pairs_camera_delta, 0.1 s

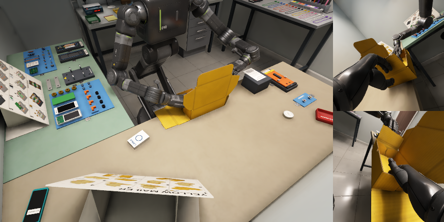R 94 -19 1010, 31 51 80, 94 -27 -19, 0, tips 56 104 74, 24 82 124, -4 128 123, -18 145 97, -40 123 84. L 324 -174 1023, -45 82 36, 65 2 76, 22, tips 15 -28 125, 24 -66 126, 6 -65 125, -10 -41 66, -22 -39 60. Base. Camera 1524, -1 -69 -73

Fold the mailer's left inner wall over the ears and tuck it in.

R: position x=-1 y=+5 z=+10 rotation rx=+0.6 ry=-1.4 rz=+0.9 thumb thumb_x=+0 thumb_y=+0 thumb_z=+0 index index_x=+0 index_y=-2 index_z=+1 middle middle_x=+0 middle_y=+1 middle_z=+0 ring ring_x=+0 ring_y=+0 ring_z=+0 little little_x=+0 little_y=+0 little_z=+1 | L: position x=-21 y=+8 z=-8 rotation rx=-0.2 ry=-0.1 rz=+0.1 grip=+1 thumb thumb_x=+0 thumb_y=+0 thumb_z=+0 middle middle_x=-1 middle_y=-1 middle_z=+1 ring ring_x=+0 ring_y=+0 ring_z=+0 little little_x=+0 little_y=+0 little_z=+0 | base forward=+0 left=+0 turn_left=+0.0
